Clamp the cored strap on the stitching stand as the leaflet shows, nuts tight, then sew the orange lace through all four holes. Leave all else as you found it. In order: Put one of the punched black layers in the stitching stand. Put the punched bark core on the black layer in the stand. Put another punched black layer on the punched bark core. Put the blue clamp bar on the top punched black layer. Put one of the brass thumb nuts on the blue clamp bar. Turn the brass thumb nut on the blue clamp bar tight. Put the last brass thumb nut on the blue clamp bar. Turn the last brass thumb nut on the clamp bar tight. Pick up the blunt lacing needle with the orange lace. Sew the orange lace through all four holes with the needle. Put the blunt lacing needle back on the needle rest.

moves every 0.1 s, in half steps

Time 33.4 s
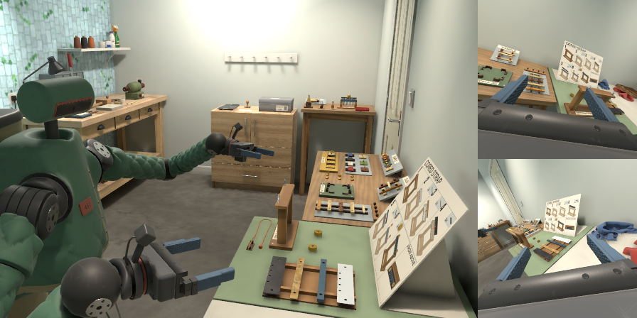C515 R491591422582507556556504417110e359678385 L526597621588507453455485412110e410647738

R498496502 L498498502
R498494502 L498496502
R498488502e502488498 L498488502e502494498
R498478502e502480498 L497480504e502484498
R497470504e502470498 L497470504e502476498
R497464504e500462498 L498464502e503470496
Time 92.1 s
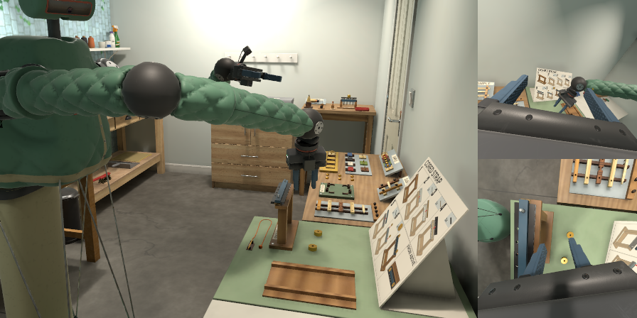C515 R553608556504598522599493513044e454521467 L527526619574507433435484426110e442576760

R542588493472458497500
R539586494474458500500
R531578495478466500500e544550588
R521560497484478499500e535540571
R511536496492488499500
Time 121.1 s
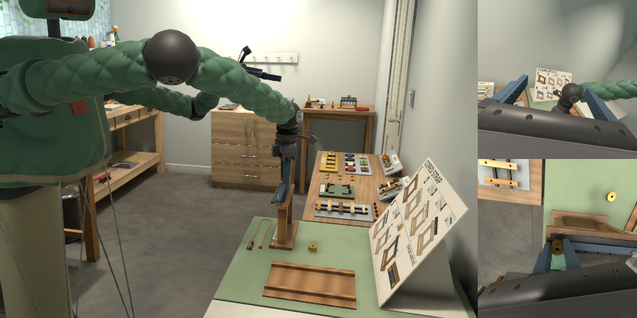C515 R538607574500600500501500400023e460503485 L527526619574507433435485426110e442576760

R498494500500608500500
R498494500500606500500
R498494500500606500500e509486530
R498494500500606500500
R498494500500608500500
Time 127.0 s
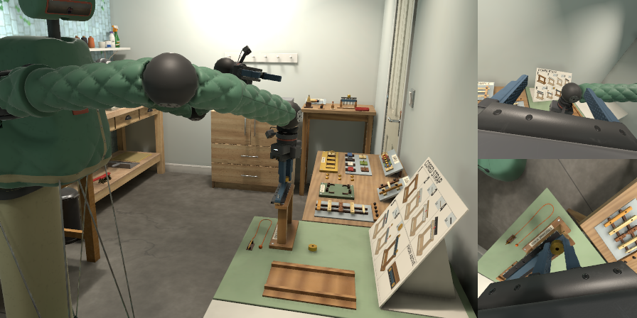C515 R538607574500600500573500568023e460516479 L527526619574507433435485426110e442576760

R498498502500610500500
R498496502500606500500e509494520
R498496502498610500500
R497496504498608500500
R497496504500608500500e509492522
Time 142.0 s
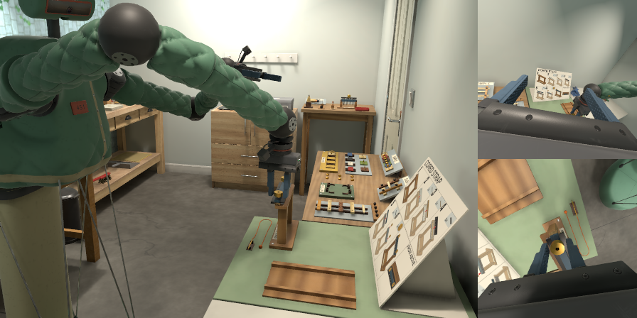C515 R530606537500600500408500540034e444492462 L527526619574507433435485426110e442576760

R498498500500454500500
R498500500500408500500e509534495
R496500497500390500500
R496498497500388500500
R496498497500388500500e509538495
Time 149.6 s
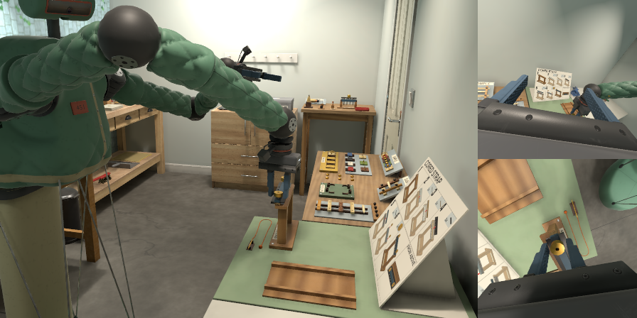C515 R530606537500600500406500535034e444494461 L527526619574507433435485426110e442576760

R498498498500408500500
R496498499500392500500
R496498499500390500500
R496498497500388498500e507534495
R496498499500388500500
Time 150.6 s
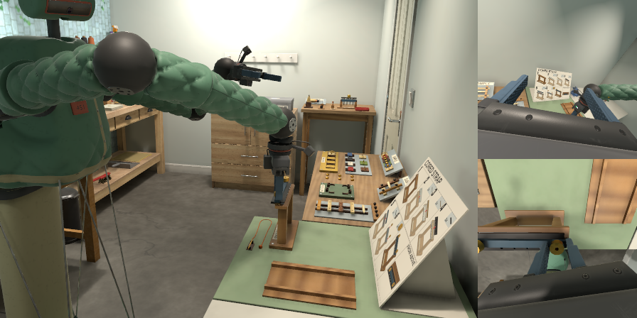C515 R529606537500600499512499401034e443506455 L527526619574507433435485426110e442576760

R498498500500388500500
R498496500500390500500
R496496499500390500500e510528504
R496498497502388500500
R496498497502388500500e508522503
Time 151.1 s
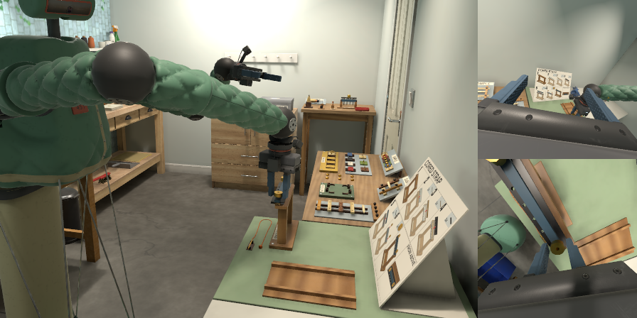C515 R529606537500600500591500459034e443510453 L527526619574507433435485426110e442575760

R498498498500388500500
R498496500500388500500
R496498499500390500500e509524506
R496496499500388500500
R498498500500388500500e509518508
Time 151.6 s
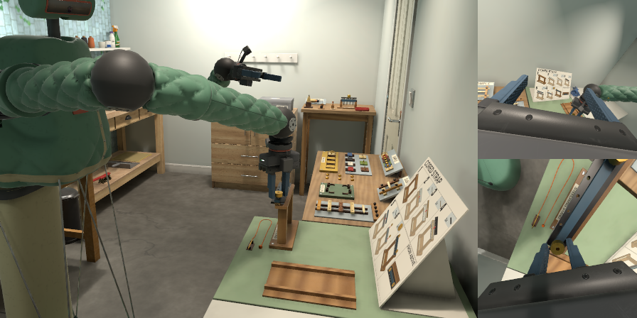C515 R529606537500600500581500558034e442514452 L527526619574507433435485426110e442575760

R498498498500390500500
R498496498500390500500
R496496499500390500500e507516505
R496498499500388500500
R498498498500390500500
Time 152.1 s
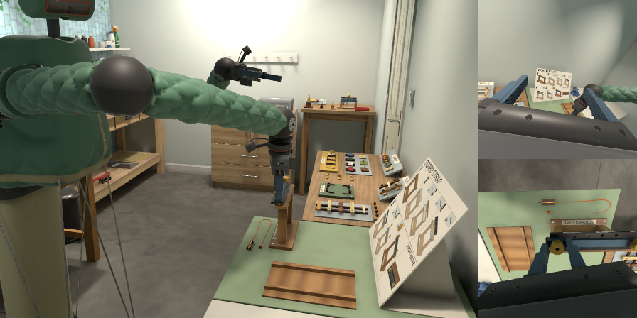C515 R529606537500600500491500600034e442516451 L527526619574507433435485426110e442575760

R496498497500390500466e507520505
R498496498500424500500
R498496500500466500500
R496498499
R496498497500500500500
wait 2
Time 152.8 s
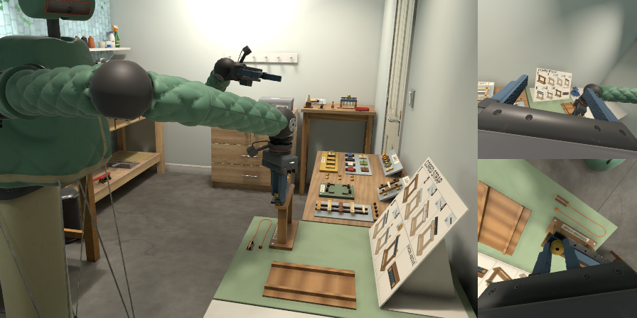C515 R530606537500600500448500585023e442518451 L527526619574507433435485426110e442576760

R496498497500546500500
R496498497500590500500e512498514
R496498497500608500500
R496498497500608500500
R496498497500610500500e512500514
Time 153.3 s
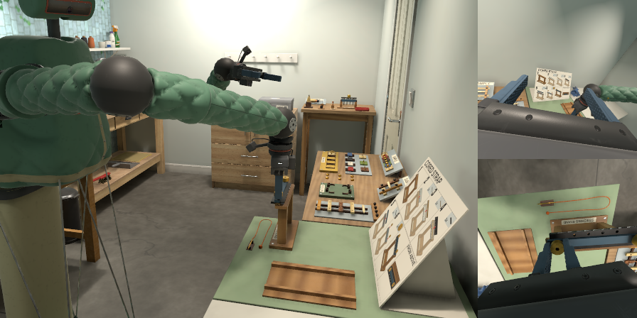C515 R530606537500600500519500598023e442517451 L527526619574507433435484426110e442576760

R496498497500608500500
R496498497500610500500
R496498497500608500500e512498514
R496498497500610500500
R496498497500606500500e513496516
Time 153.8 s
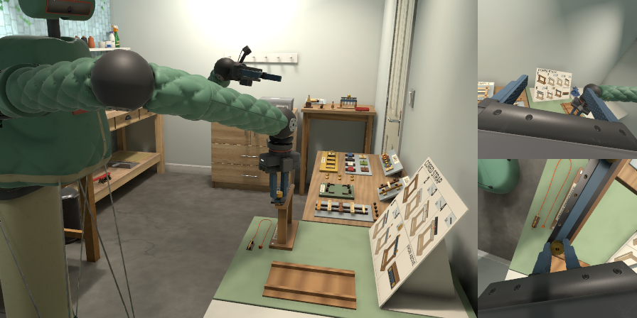C515 R530606537500600500593500537023e442514452 L527526619574507433435485426110e442576760

R496498497500610500500
R496498497500610500500e512492516
R496496497500608500500
R496496497500608500500
R496496497500608500500
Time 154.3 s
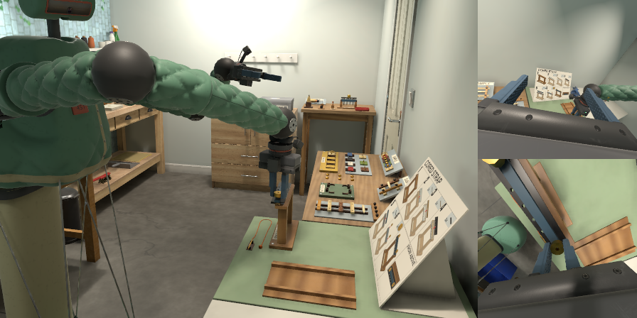C515 R530606537500600500580500440023e443510453 L527526619574507433435485426110e442576760

R496496497500608500500e513490518
R496496497500612500500
R496496497498608500500
R496496497500610500500
R496496497500608500500e513488520
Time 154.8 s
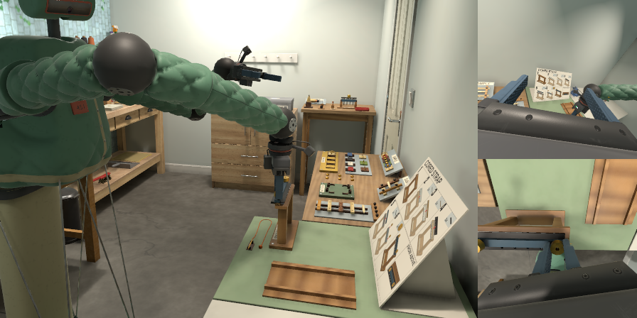C515 R530606537500600500491500400023e443506455 L527526619574507433435485426110e442576760

R496496497500608500500
R496496497500606500500
R496496497500610500500
R496496497500606500500e514486523
R496496497500608500500
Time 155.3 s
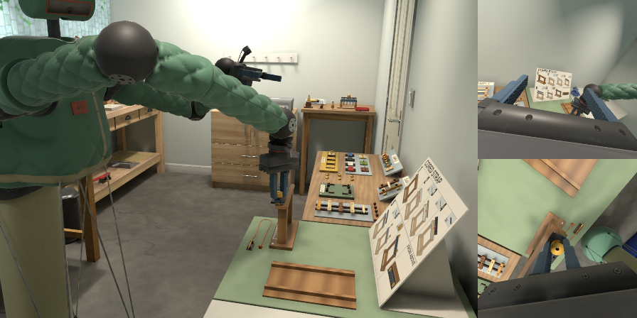C515 R530606537500600500411500454023e443500458 L527526619574507433435485426110e442576760

R496496497500610500500
R496496497500610500500e514488525
R496496497500600500511
R496496497500560500500
R496496497500522500500
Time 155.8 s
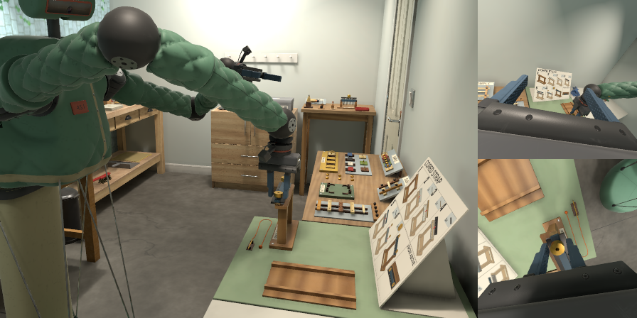C515 R529606537500600500408500539034e444494461 L527526619574507433435485426110e442576760

hold
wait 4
R498498500
hold
hold
hold
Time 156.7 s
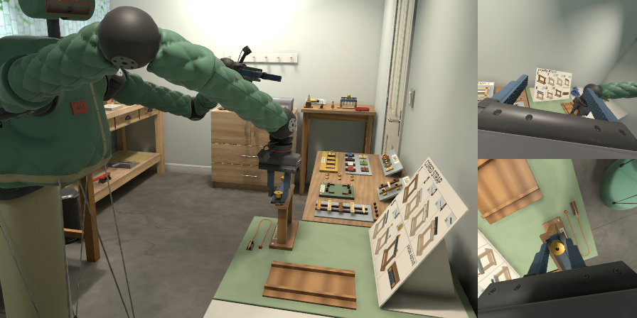C515 R530606537500600500408500540034e444494461 L527526619574507433435485426110e442576760

R498498500500454500500
R498498500500408500500e510532500
R496498497500390500500
R496496497500390500500
R496498499500388500500
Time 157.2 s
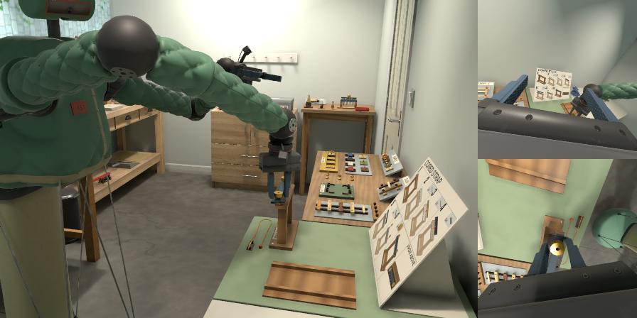C515 R530606537500600500406500467034e444499458 L527526619574507433435485426110e442576760

R496498499500390500500e510532500
R498496500500390500500
R498498500500390500500
R496500499500388500500e508534499
R498496498500390500500
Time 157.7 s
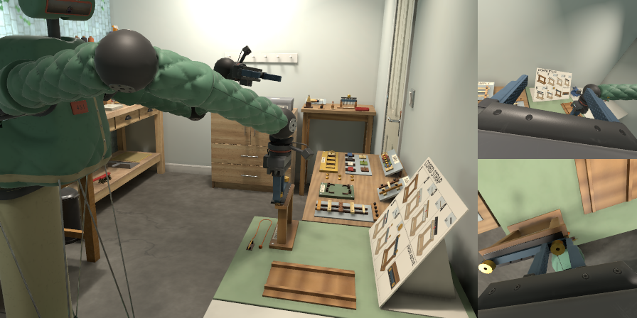C515 R530606538500600499480499402034e443505456 L527526619574507433435485426110e442576760

R498496498502388500500e508528501
R496498497502386500500
R496496499500388500500e508522503
R496498499500388500500
R498498500500388500500
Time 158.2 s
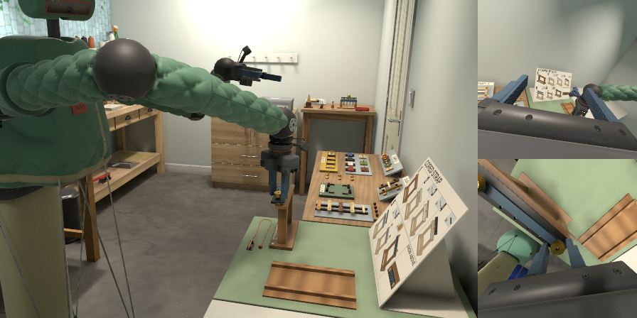C515 R530606538500600500567500426034e443509454 L527526619574507433435485426110e442576760

R498498498500388500500e508524503
R498496498500388500500
R496496497500388500500e509522506
R496498497502390500500
R496498499502390500500e507518505
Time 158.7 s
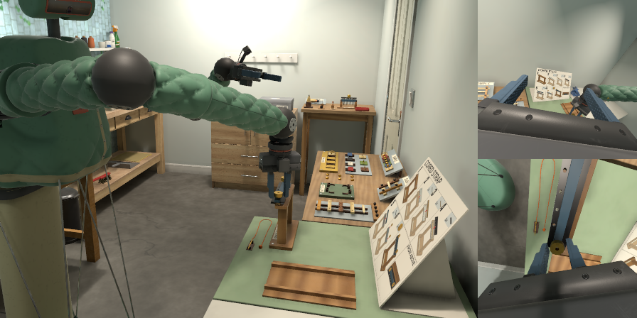C515 R530606537500600500595500531034e442514452 L527526619574507433435485426110e442575760

R496498499500390500500
R498496500500390500500
R498498500500388500500
R498498498500388500500e509516508
R496498497500390500500
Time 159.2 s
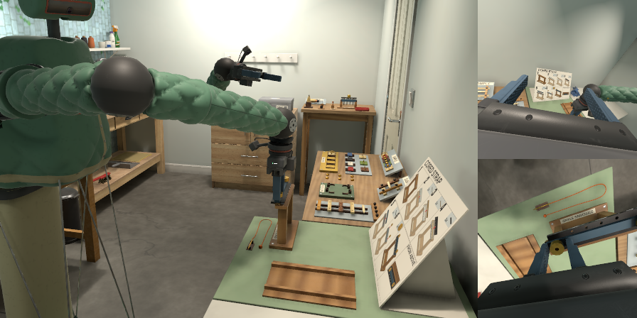C515 R530606538500600500532500595034e442517451 L527526619574507433435485426110e442576760

R498496500500390500500
R496498499500390500466e509518508
R498496498500420500500
R498496498500466500500
hold
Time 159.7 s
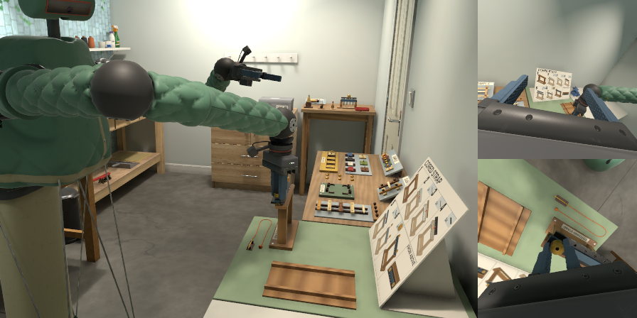C515 R530606538500600500448500585023e442518451 L527526619574507433435485426110e442576760

hold
hold
R496498499500546500500
R496498499500590500500e510500512
R496498499500606500500
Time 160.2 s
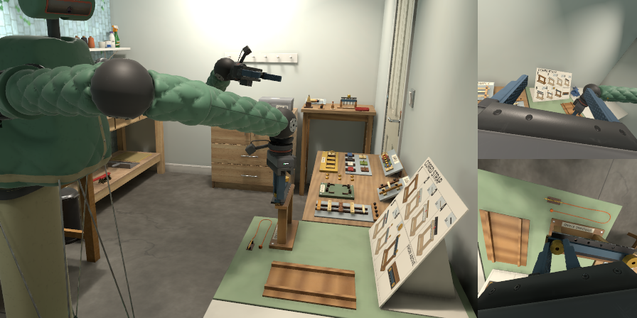C515 R530606537500600500489500599023e442518451 L527526619574507433435485426110e442576760

R496498499500608500500
R496498499500606500500e508496512
R496498499500608500500
R496498499500608500500
R496498499500608500500
